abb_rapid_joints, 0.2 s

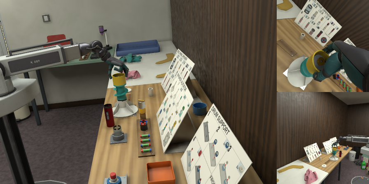R joints -45 91 66 -10 -56 19, 519 461 1003, -1 1 -100, 87 50 -1, 80, tips 15 -1 123, 24 96 121, 6 93 123, -7 29 65, -17 30 56. Torso joints 696. Base. Camera 1253 -1065 1555, -35 86 -37, 94 33 -10
MoveAbsJ [-45.4,90.9,66.4,-10.2,-55.6,18.9], vmax, fine, tool0;
g_MoveTo 80.3;
Set_thumb [15.2,-0.5,122.8];
Set_index [24.0,96.5,121.3];
Set_middle [5.8,93.2,123.0];
Set_ring [-7.5,28.9,64.5];
Set_little [-17.0,30.5,56.3];
Set_torso [695.8];
Set_base [0.0,0.0,0.0];

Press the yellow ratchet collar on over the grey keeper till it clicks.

g_MoveTo 93.1;
Set_thumb [14.9,-6.6,121.8];
Set_index [24.0,103.5,119.3];
Set_middle [5.8,104.1,123.0];
Set_ring [-8.5,29.9,74.6];
Set_little [-17.0,29.5,63.3];
